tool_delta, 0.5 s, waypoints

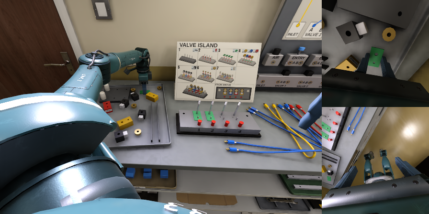R 264 147 101, 0 100 0, 70 0 -72, 110. L -95 437 675, 0 100 0, -10 0 99, 33. Base. Head 46 40. Camera 1353, 0 64 77, 100 0 0

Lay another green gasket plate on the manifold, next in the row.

R501499500 L498498471500500502467 B500500500 E499500
